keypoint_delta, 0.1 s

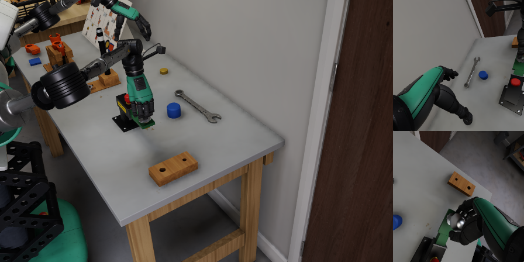R -215 782 1173, -20 91 37, 40 42 -81, 49, tips 17 16 124, 21 80 126, 3 79 125, -12 74 121, -28 77 110. L -268 644 1430, 0 100 0, -100 0 4, 96, tips 15 12 123, 21 -106 124, 4 -106 125, -13 -107 122, -28 -104 102. Base. Camera 946, -3 61 79, 100 4 0

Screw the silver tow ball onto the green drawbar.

R518500519435497448488502485t500499500i500500500m500500500r500506500l500505500 L500500500 B500500500
